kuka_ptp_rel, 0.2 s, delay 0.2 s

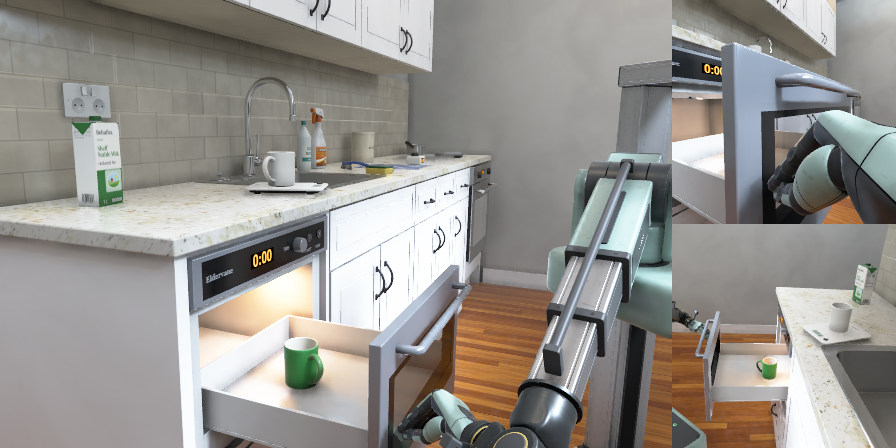R joints -33 63 111 111 -64 -110 162, 557 85 109, 40 -66 -64, -44 -75 49, 0, tips 13 45 123, 22 50 126, 3 50 126, -12 51 121. Torso joints 466. Camera 930 775 579, -34 -93 -17, -94 34 0

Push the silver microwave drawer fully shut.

PTP_REL {A1 1.49, A2 0.05, A3 1.7, A4 1.7, A5 -0.87, A6 1.17, A7 -0.65}
SET_thumb({thumb_x -0.4, thumb_y 2.8, thumb_z -1.0})
SET_index({index_x -0.2, index_y -1.2, index_z -1.1})
